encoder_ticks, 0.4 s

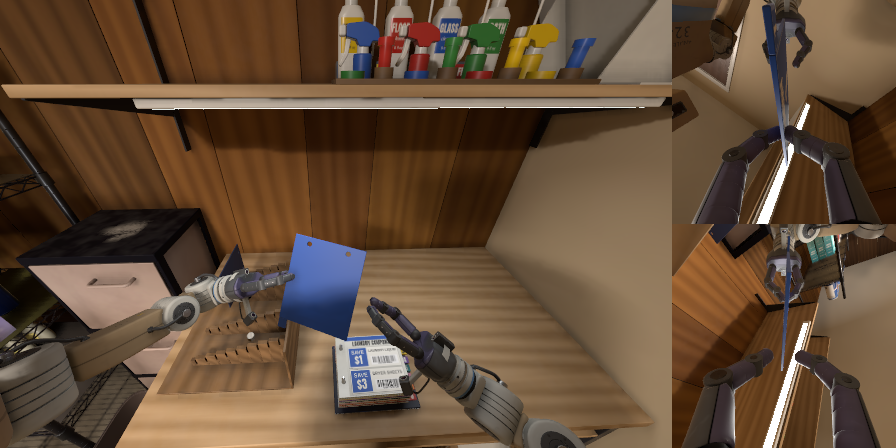R joints -7 26 -21 115 -17 25 -32, 368 -85 1152, 52 75 41, -81 30 50, 24, tips 0 -21 146, 0 20 146. L joints 54 29 -75 59 9 80 16, 438 81 1168, -17 -91 38, 80 -35 -49, 0, tips 0 7 145, 0 -7 146. Torso joints 611. Base. Head -2 32. Camera 105 -3 1502, 85 -3 -53, -3 -100 0
1966,2348,1805,3361,1857,2335,1683,24,0,-21,146,0,20,146,2658,2376,1199,2722,2149,2953,2226,0,0,7,145,0,-7,146,611,0,0,2048,2026,2412

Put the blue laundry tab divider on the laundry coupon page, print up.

1972,2296,1774,3318,1873,2359,1643,13,0,-14,146,0,14,146,2658,2376,1199,2722,2149,2952,2227,0,0,-20,128,0,32,117,611,0,0,2048,2027,2413
